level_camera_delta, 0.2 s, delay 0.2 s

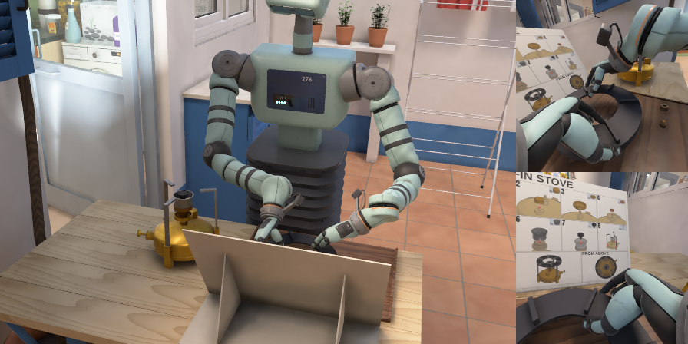R 65 744 1155, 38 79 -48, -78 0 -62, 26, tips 13 13 105, 14 64 105, 5 38 53. L 191 743 1244, -38 79 48, 79 0 62, 24, tips 13 -14 104, 13 -63 105, 5 -38 53. Base. Camera 805, 1 39 92, 100 -3 0

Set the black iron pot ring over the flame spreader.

R495461502500500500485t503528492i502473492m500500500 L495461502500500500485t501477494i503525493m500500500 B500500500
